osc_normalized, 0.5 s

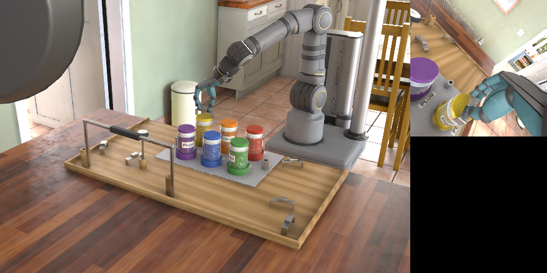R 341 -248 146, 3 -1 -100, -1 -100 1, 18, tips 13 24 104, 20 55 105, 6 55 105. Base. Camera 1581 474 705, -78 -46 -42, -51 86 2

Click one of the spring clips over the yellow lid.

[0.004, -0.001, -0.122, 0.000, 0.000, 0.000, 0.91, 0.000, 0.000, 0.000, 0.000, 0.000, 0.000, 0.000, 0.000, 0.000, 0.000, 0.000, 0.000]
